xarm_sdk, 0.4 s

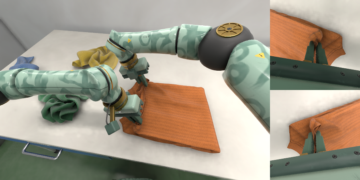R 539 -40 845, -10 -46 -88, -18 -87 47, 7. L 364 -9 847, -10 -46 -88, 19 86 -47, 7. Base. Head 0 52. Camera 199 0 1237, 62 0 -79, 0 -100 0
right.set_servo_cartesian([539.1, -40.4, 845.0, 152.2, 0.5, -12.0])
right.set_gripper_position(58)
left.set_servo_cartesian([363.6, -8.9, 847.0, -151.8, 0.3, 167.8])
left.set_gripper_position(56)
base.move(0.0, 0.0, 0.0)
head.move(0.0, 52.0)

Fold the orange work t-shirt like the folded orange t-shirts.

right.set_servo_cartesian([539.7, -40.3, 845.4, 152.1, 0.5, -12.0])
right.set_gripper_position(301)
left.set_servo_cartesian([363.6, -8.8, 847.1, -151.7, 0.3, 167.8])
left.set_gripper_position(299)
base.move(0.0, 0.2, 0.0)
head.move(-0.2, 52.0)
